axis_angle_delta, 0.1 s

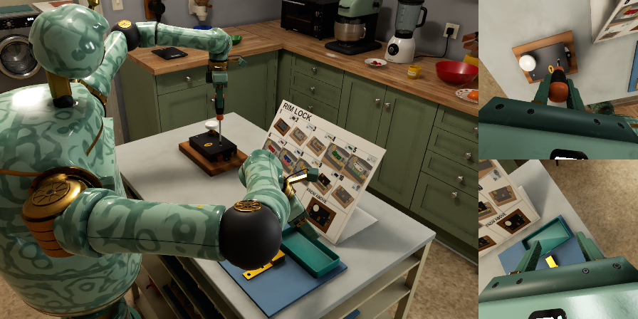R 541 -142 173, 58 1 -81, 0 -100 -1, 70. L 471 465 241, 0 -1 -100, -13 -99 1, 28. Base. Camera 188 -811 797, 23 82 -52, 96 -27 0

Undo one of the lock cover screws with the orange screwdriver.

right position: 0.0 0.0 0.0
left position: 0.1 0.0 -0.1; rotation: -0.01 -0.02 -1.00 28.0; gripper: 0.0
base: 0.0 0.0 0.0
